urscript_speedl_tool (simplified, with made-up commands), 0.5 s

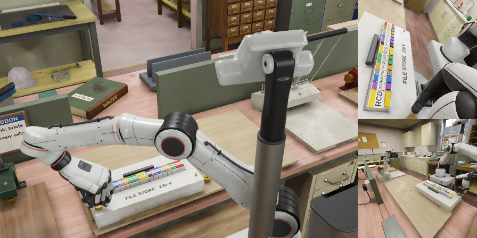R -286 897 926, 0 100 0, 100 0 -3, 13, tips 16 42 176, 24 88 178, 9 64 89, -15 61 79, -31 59 73. Base. Camera 1009, -1 53 85, 100 3 0

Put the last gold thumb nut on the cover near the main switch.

speedl(in_tool([0.100, 0.183, -0.037, -0.01, 0.00, 0.45]), a=5)
rq_move(197)
set_thumb([0.008, -0.024, 0.000])
set_index([-0.004, 0.028, 0.000])
set_middle([0.000, -0.002, 0.026])
set_ring([0.000, -0.006, 0.016])
set_little([0.000, -0.005, 0.019])
set_base([0.000, 0.000, 0.000])
